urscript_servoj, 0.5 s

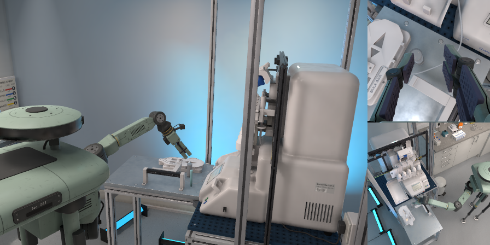R joints -48 106 77 63 69 74 22, 929 70 161, 47 -37 -80, -64 -77 -2, 44. Torso joints 612. Base. Camera -350 -847 785, 78 56 -28, 59 -81 2
servoj([-0.8448, 1.8492, 1.3421, 1.1047, 1.1961, 1.2846, 0.3773])
rq_move(162)
set_torso([0.612])
set_base([0.000, 0.000, 0.0000])

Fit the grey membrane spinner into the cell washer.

servoj([-0.8367, 1.8411, 1.3789, 1.0714, 1.2514, 1.1867, 0.2504])
